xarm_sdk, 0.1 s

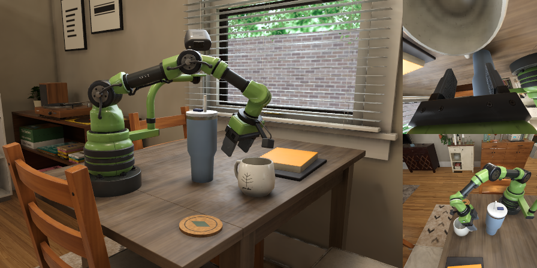R 276 246 115, -47 6 -88, -14 -99 0, 60. Camera 822 -532 340, -65 74 -19, 75 66 -1
arm.set_servo_cartesian([275.6, 246.1, 114.9, 179.8, 28.1, -8.0])
arm.set_gripper_position(539)

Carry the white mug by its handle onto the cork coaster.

arm.set_servo_cartesian([279.7, 245.7, 90.9, 179.9, 28.1, -8.4])
arm.set_gripper_position(494)
